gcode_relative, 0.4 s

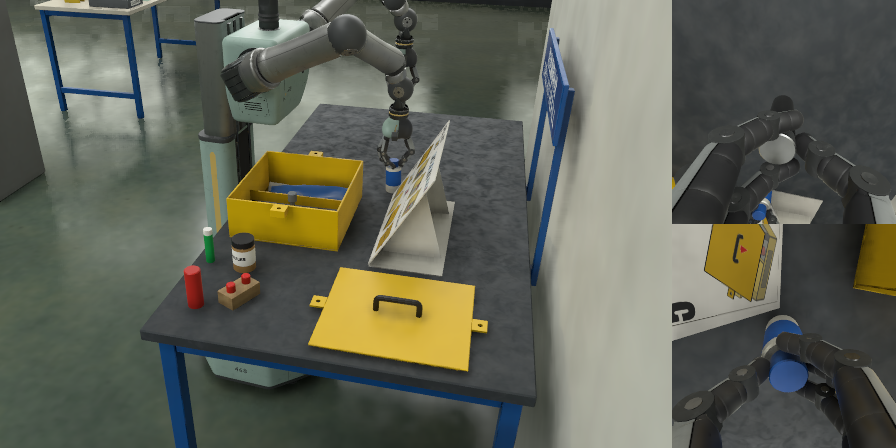R 476 -41 103, -2 -1 -100, -98 -19 2, 27, tips 0 -20 144, 23 3 145, 0 25 147, -23 15 145. L 428 255 238, 1 -1 -100, 96 27 1, 24, tips 0 17 144, 23 6 142, 0 -25 147, -23 8 142. Base. Camera 829 -1844 912, -25 83 -49, 96 29 1

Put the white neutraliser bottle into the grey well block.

T1 G91 G1 X0.8 Y0.1 Z11.8 A0.0 B0.0 C0.0 S11.5
T1 M100 (thumb) 0.0 2.8 -1.3
T1 M100 (index) 0.0 -1.8 -0.7
T1 M100 (middle) 0.0 -2.2 -0.4
T1 M100 (ring) 0.0 -2.0 -0.9
T2 G91 G1 X0.3 Y-0.1 Z-0.1 A0.0 B0.0 C0.0 S8.8
